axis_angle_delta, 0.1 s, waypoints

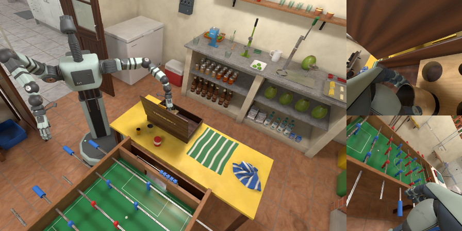R 519 -246 319, 0 0 -100, 100 0 0, 81, tips 13 -10 103, 18 89 104, 3 90 105, -11 90 102. L 379 606 109, 0 1 -100, -99 10 1, 42, tips 13 -12 104, 20 -65 105, 5 -68 105, -8 -36 46. Base. Camera 1474 92 1281, -62 33 -71, 39 92 8

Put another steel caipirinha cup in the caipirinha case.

right position: 0.0 0.0 0.0; rotation: 0.70 -0.71 0.00 0.1
left position: 0.0 -0.1 -0.3; rotation: -0.21 0.98 -0.05 0.1; gripper: 2.7; thumb: 0.1 -2.2 -0.4; index: -0.1 0.9 -0.1; middle: 0.0 1.1 -0.2; ring: 0.0 0.0 0.0
base: 0.0 0.0 0.0
